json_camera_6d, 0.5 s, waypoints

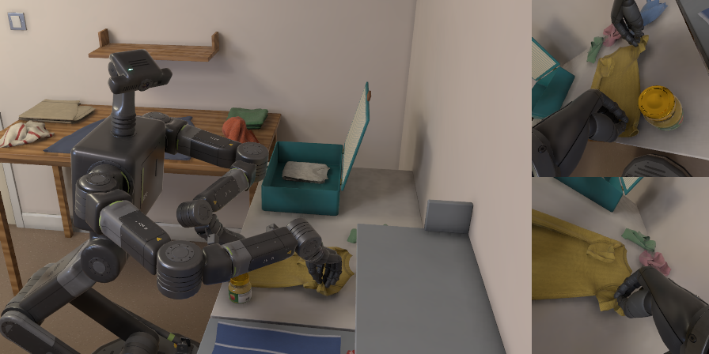R 136 274 1505, 1 90 44, 59 -36 72, 0, tips 12 52 119, 20 56 125, 4 59 127, -13 50 122, -28 52 109. L -81 259 1573, 0 90 43, -93 16 -33, 0, tips 14 -45 122, 22 -52 126, 3 -50 125, -12 -51 122, -28 -53 109. Base. Camera 951, 0 -90 -44
{"right": {"position": [0.136, 0.274, 1.505], "rotation": [-0.805, -0.259, 0.534, 0.594, -0.360, 0.720], "gripper": 0.000, "thumb": [0.012, 0.052, 0.119], "index": [0.020, 0.056, 0.125], "middle": [0.004, 0.059, 0.127], "ring": [-0.013, 0.050, 0.122], "little": [-0.028, 0.052, 0.109]}, "left": {"position": [-0.081, 0.259, 1.573], "rotation": [0.367, 0.403, -0.838, -0.930, 0.157, -0.331], "gripper": 0.000, "thumb": [0.014, -0.045, 0.122], "index": [0.022, -0.052, 0.126], "middle": [0.003, -0.050, 0.125], "ring": [-0.012, -0.051, 0.122], "little": [-0.028, -0.053, 0.109]}, "base": [0.000, 0.000, 0.000]}

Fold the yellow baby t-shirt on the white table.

{"right": {"position": [0.136, 0.274, 1.505], "rotation": [-0.805, -0.259, 0.535, 0.594, -0.360, 0.719], "gripper": 0.000, "thumb": [0.019, 0.075, 0.105], "index": [0.020, 0.035, 0.115], "middle": [0.005, 0.043, 0.119], "ring": [-0.013, 0.050, 0.122], "little": [-0.028, 0.052, 0.109]}, "left": {"position": [-0.085, 0.257, 1.566], "rotation": [0.350, 0.409, -0.843, -0.937, 0.149, -0.317], "gripper": 0.035, "thumb": [0.013, -0.022, 0.123], "index": [0.022, -0.073, 0.127], "middle": [0.003, -0.070, 0.126], "ring": [-0.013, -0.068, 0.121], "little": [-0.028, -0.070, 0.110]}, "base": [0.000, 0.000, 0.000]}
